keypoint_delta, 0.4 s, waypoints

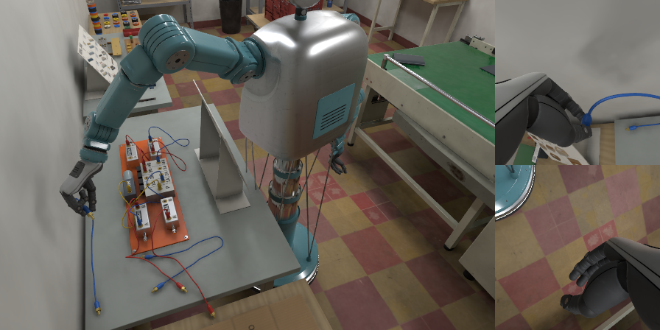R 522 1191 1289, 60 70 -39, -37 67 64, 25, tips 15 27 124, 21 67 125, 4 67 126. L -409 669 565, 10 98 -19, 57 10 82, 2, tips 14 -34 125, 18 -56 126, 7 -45 63. Base. Camera 1795, 1 67 75, 100 -2 0

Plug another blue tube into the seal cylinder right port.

R499500499503496499500503504t500500500i500500500m500500499 L500500500497500497502501504t503491498i500509497m500500500 B500500500
